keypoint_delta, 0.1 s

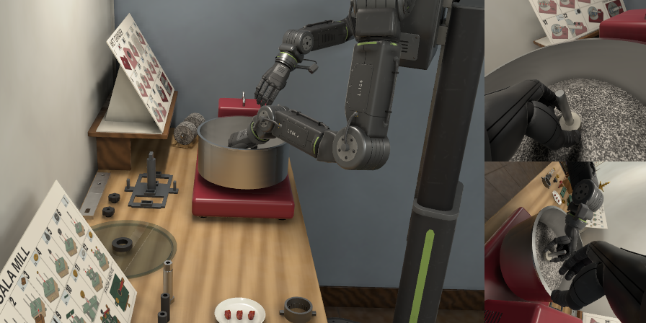R 99 552 1666, -37 93 7, -27 -3 -96, 24, tips 12 21 104, 18 58 105, 3 58 105, -10 58 102, -23 60 91. L 34 666 1549, 11 89 44, 97 -1 -24, 17, tips 13 -18 104, 13 -58 106, 6 -37 55, -8 -36 49, -18 -34 44. Base. Camera 795, 2 40 91, 100 -5 0

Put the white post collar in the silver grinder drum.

R500500500499500496501500504t500500500i500501500m500500500r500500500l500500500 L501508499485499504514499497t500498500i500502500m500500500r500500499l500499499 B500500500
